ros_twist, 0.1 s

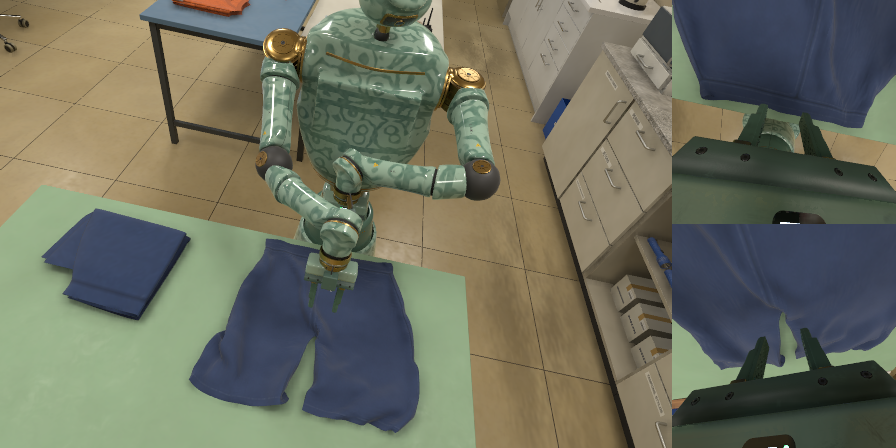R 602 -5 920, 30 -2 -95, -1 100 -2, 45. L 385 -2 920, 17 1 -98, 0 -100 -1, 45. Base. Camera 1114 -17 1756, -68 0 -74, -15 98 14

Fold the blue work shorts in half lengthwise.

right_twist: {linear: {x: 0.000, y: 0.000, z: 0.000}, angular: {x: 0.00, y: 0.00, z: 0.00}}
right_gripper: {position: 0.045}
left_twist: {linear: {x: 0.000, y: 0.000, z: 0.000}, angular: {x: 0.00, y: 0.00, z: 0.00}}
left_gripper: {position: 0.045}
cmd_vel: {linear: {x: 0.000, y: 0.000}, angular: {z: 0.00}}
